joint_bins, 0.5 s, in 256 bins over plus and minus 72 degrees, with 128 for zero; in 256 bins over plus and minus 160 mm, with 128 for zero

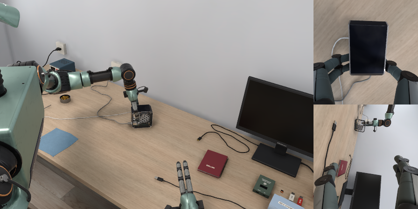R joints 26 -3 61 88 -80 -106, 588 17 146, 15 99 -1, -22 4 97, 126, tips 0 -75 146, 12 74 147, -12 74 147. L joints 9 57 83 58 -84 82, 487 564 84, 20 -1 -98, -4 -100 0, 59, tips 0 41 145, 12 -36 136, -12 -35 136. Torso joints 662. Camera 318 -655 915, 19 82 -54, 98 -19 5

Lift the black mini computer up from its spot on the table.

128 128 128 128 128 128 255 128 128 128 128 128 128 128 128 128 129 131 139 131 123 132 90 128 128 128 128 128 128 128 128 129 128
